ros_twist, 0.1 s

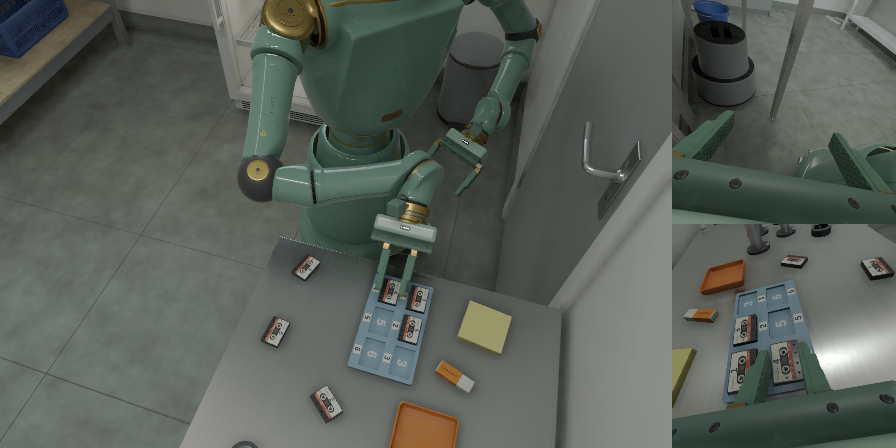R 601 -272 824, 59 -59 -54, -71 -71 0, 32. L 318 61 665, 24 -83 -51, -95 -30 4, 110. Camera 959 -561 1610, -54 27 -80, 46 89 -1

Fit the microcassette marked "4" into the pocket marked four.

right_twist: {linear: {x: 0.004, y: 0.000, z: -0.004}, angular: {x: 0.00, y: 0.00, z: 0.00}}
right_gripper: {position: 0.043}
left_twist: {linear: {x: 0.000, y: 0.000, z: 0.000}, angular: {x: 0.00, y: 0.00, z: 0.00}}
left_gripper: {position: 0.110}
